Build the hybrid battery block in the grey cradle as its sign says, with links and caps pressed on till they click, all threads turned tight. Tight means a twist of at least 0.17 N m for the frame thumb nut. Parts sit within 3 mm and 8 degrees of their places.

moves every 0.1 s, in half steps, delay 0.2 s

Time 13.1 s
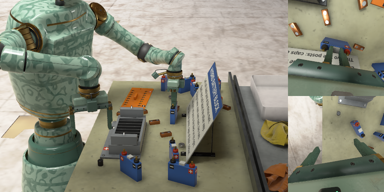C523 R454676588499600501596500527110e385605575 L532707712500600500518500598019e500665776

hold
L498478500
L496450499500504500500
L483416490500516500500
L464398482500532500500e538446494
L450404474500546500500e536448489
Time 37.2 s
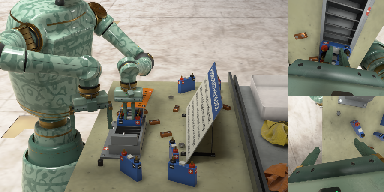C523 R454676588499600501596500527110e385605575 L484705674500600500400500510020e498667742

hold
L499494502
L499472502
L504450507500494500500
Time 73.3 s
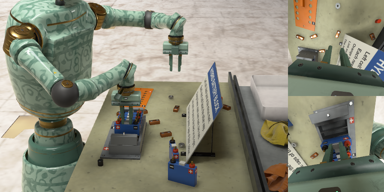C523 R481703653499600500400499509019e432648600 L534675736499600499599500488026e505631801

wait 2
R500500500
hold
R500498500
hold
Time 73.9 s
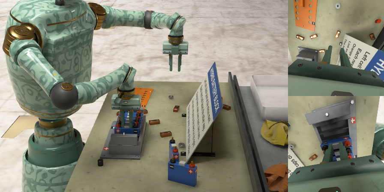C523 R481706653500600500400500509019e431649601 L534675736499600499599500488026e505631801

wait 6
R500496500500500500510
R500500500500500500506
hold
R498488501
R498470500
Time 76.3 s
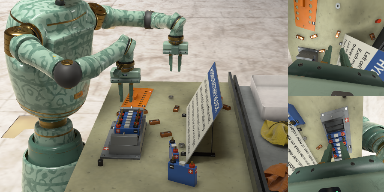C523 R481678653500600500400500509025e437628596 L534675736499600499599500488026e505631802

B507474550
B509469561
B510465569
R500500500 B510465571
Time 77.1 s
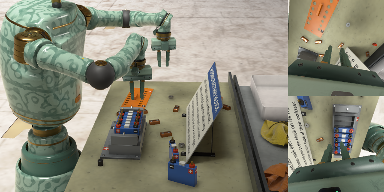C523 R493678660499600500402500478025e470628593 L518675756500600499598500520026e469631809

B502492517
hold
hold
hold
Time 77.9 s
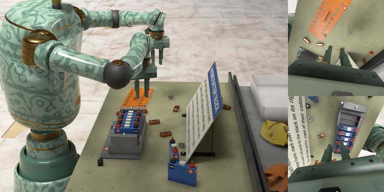C523 R496678663499600500405500470025e477628593 L513675760500600499596500527026e462631809

E473500
E441500
E409500
E389500
E388500
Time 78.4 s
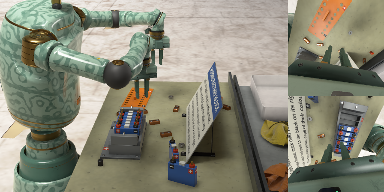C523 R496678663499600500405500470025e477628593 L513675760500600499596500527026e462631809

E407500
E440500
hold
hold
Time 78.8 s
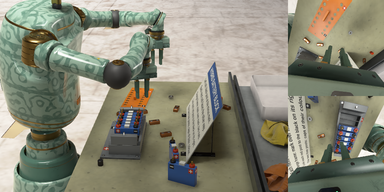C523 R496678663499600500405500470025e477628593 L513675760500600499596500527026e462631809

hold
hold
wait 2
R507500480500506500500
R517504456500512500500
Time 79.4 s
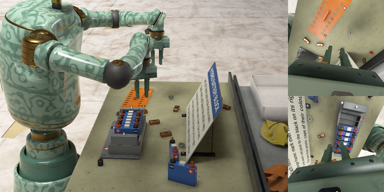C523 R496678663499600500405500470025e477628593 L513675760500600499596500527026e462631809

R530514426500520500500
R539524405500528500500
R548530392500532500500
R549532386499532498500
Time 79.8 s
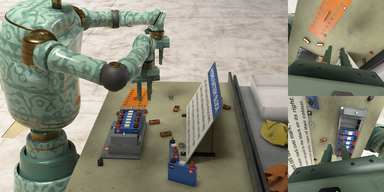C523 R501680652499600500402499481025e471630583 L513675760500600499596500527026e462631809

R548534384499534498500
R548534384499534498500
R551532385500534500500
R549532386500532500500
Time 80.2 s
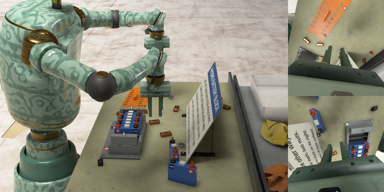C523 R511687628500600501400500505025e462633573 L513675760500600499596500527026e462631809

R551532385499532498500
R549534386499534498500
R548530392499532498500
R541528404497528499500
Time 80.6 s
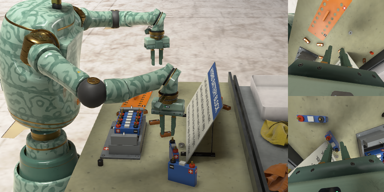C523 R522694603500600501404499528025e458635569 L513675760500600499596500527026e462631809

R533520427497522499500
R524514453499514498500
R513506477499506498500
R503500494499502498500
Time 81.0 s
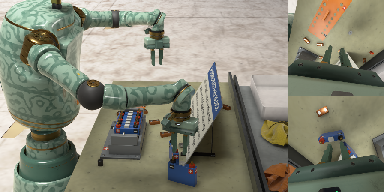C523 R529699585499600500411499546025e459637571 L513675760500600499596500527026e462631809

hold
hold
hold
hold
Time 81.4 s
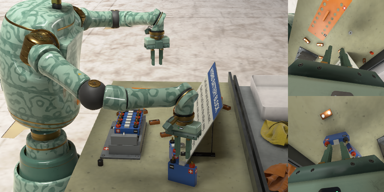C523 R530700583500600500412500547025e459637571 L513675760500600499596500527026e462631809

R501500502
hold
hold
R498498501
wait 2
R498514501
R497528499
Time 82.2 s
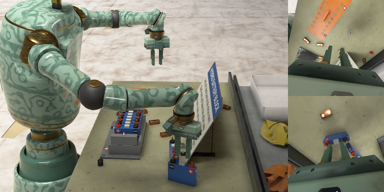C523 R531700583500600500412500547025e460637571 L513675760500600499596500527026e462631809

R497534499
R498528501
R498520501
R499512498
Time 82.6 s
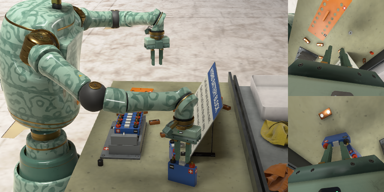C523 R530705583500600500412500547025e460640572 L513675760500600499596500527026e462631809

R500504500
hold
R498500501500498500474
hold
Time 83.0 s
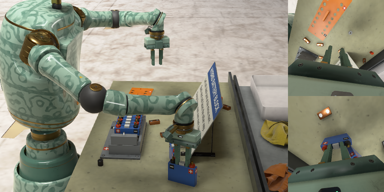C523 R530708583500600500412500547025e460641573 L513675760500600499596500527026e462631809

hold
hold
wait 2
R498472501
R494442506
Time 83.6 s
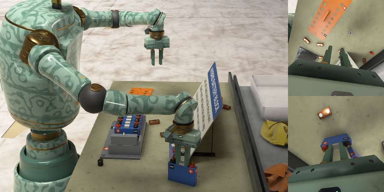C523 R530708583500600500412500547019e459641573 L513675760500600499596500527026e462631809

R481412524500496500500
R462398548500492500500
R444404572502488499500
R430420589502484499500
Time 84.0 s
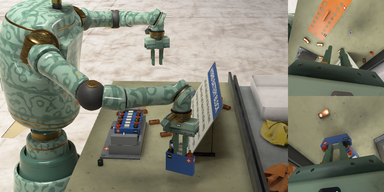C523 R526693588500600500410500544019e457634568 L513675760500600499596501527026e462631809

R420442599500482500500
R417454603500482500500
R415466606501482502500
R414476609501480502500
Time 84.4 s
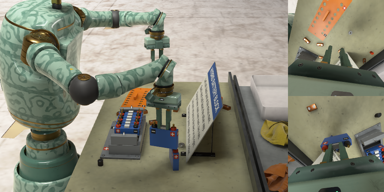C523 R511681608501600499406501533019e454629564 L513675760500600499596501527026e462631809

R414486609500480500500
R414494609500480500500
R415500603501482502500
R424504594501484502500
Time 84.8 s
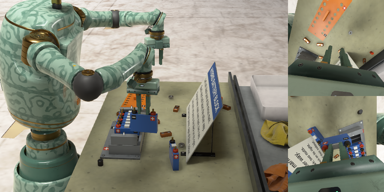C523 R493678630501600499402501520019e458627567 L513675760500600499596501527026e462631809

R442504573503488501500
R459502550502490499500
R478500526
hold
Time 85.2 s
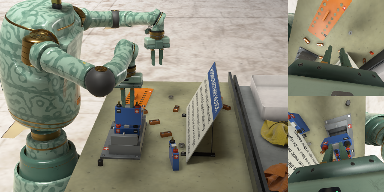C523 R481680646500600500401500510019e466627575 L513675760500600499596501527026e462631809

hold
hold
R500518500
R500540500501500502500
R497558499e488552502
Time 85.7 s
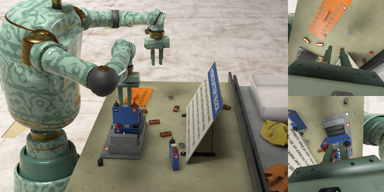C523 R480680647500600500400500509019e466629576 L513675760500600499596500527026e462631809

R497560499
R498550501
R498538501
R498534501
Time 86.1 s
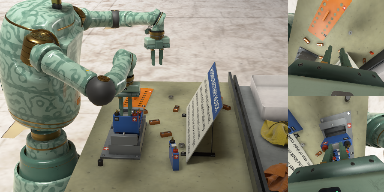C523 R480693647499600500400499510019e464639577 L513675760500600499596500527026e462631809

R498536501
R500540500
R500534500
R500524500
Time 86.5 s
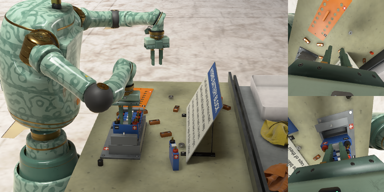C523 R480701647499600500400499509020e462644577 L513675760500600499596501527026e462631809

R500514500500502500500
R500506500
hold
hold
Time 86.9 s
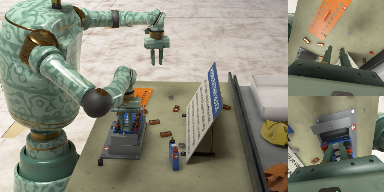C523 R480706647500600500400500509019e461646577 L513675760500600499596500527026e462631809

R500498500500500500500
hold
hold
hold
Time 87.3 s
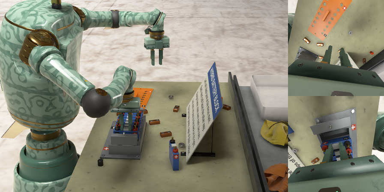C523 R480706647500600500400500509019e461646577 L513675760500600499596501527026e462631809

R500496500
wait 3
R500496500500500500510
R500500500500500500506
hold
R500488500
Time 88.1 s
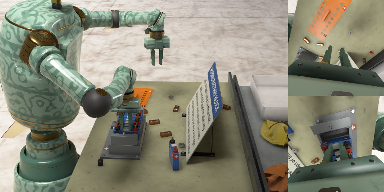C523 R480705647499600500400499509029e461646577 L513675760500600499596500527026e462631809

R502468499500498500500
R515456490500484500500
R532456476500462500500
R545462466500448500500
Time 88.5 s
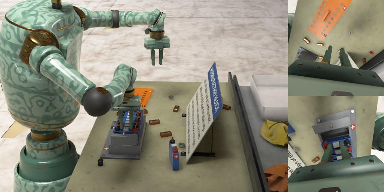C523 R481701647500600501400500508025e462643577 L513675760500600499596500527026e462631809

R552470462500444500500
R552476462500442500500
R552482462500440500500
R552488462499440498500
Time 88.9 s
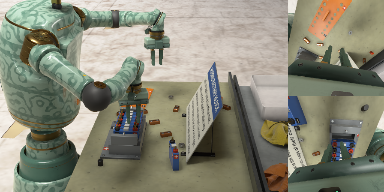C523 R491694640499600500404499471025e461639573 L513675760500600499596500527026e462631809

R552494462499442498500
R551500463500442500500
R551506463502442499500
R552510462501440497500
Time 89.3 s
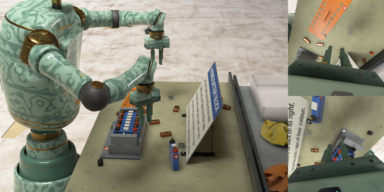C523 R502692632499600500425499434025e460639573 L513675760500600499596500527026e462631809

R552514462501440497500
R552516462499442498500
R552520462499442498500e503526519
R550522466501442497500
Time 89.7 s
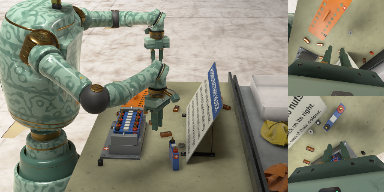C523 R513695624499600500459500409025e460643575 L513675760500600499596500527026e462631809

R546524468501446497500
R537520473499458498500
R526514481499470498500
R515508490499482498500
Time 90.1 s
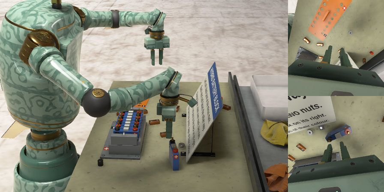C523 R523699616499600500497500400025e462647579 L513675760500600499596500527026e462631809

hold
hold
R498500501
R496512502
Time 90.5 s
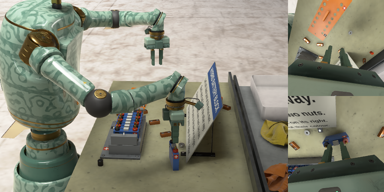C523 R526701614499600500508500400025e462648580 L513675760500600499596500527026e462631809

R496524502502498499500
R496530502
R497524499
R498518501
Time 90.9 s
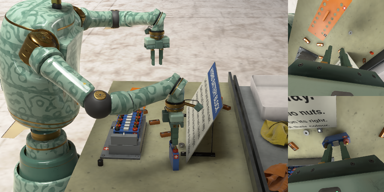C523 R525704615500600500509500400025e461650581 L513675760500600499596500527026e462631809

R500508500
hold
hold
R500500500499500498474
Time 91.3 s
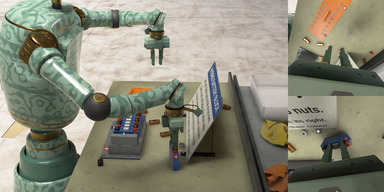C523 R525708615500600500509500400025e461651581 L513675760500600499596500527026e462631809

hold
hold
hold
hold
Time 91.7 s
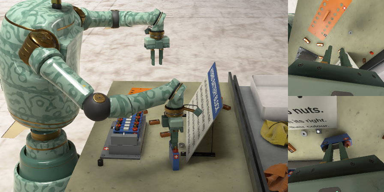C523 R525708615500600500509500400019e461651581 L513675760500600499596500527026e462631809

hold
R498476501500502500500
R495448503500506500500
R482414510500520500500
R467398518500536500500
R454406525500548500500
R447428529500556500500
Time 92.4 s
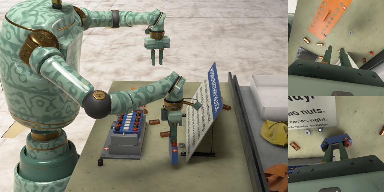C523 R523696616500600500499500400019e461644577 L513675760500600499596501527026e462631809

R446446530500560500500
R444456531500562500500
R444464531500562500500
R444472531500562500500
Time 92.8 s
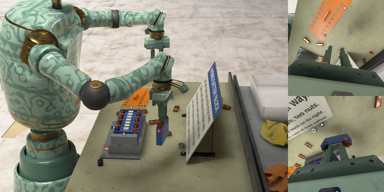C523 R512683622501600500460500408019e460635571 L513675760500600499596501527026e462631809

R444480531501560502500
R444484531499560503500
R442488532498562501500
R445494533500562500500
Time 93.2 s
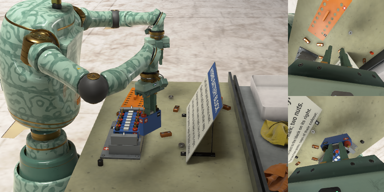C523 R501678628500600500425500434019e460629569 L513675760500600499596501527026e462631809

R445498533500560500500
R444500531500560500500
R447502529500556500500
R451504527501550502500
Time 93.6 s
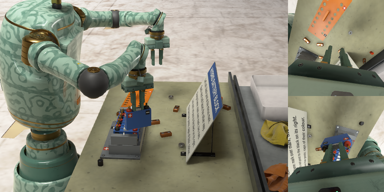C523 R490678635500600499404500473019e461625569 L513675760500600499596501527026e462631809

R463504520501540502500e508500510
R475502513500528500500
R488500507500514500500
hold
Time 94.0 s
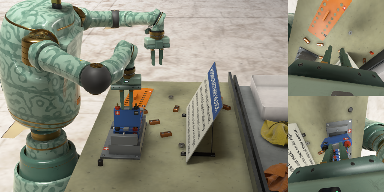C523 R481680640500600499400500506019e462624571 L513675760500600499596500527026e462631809

R498496501
hold
R498500501
R496518497
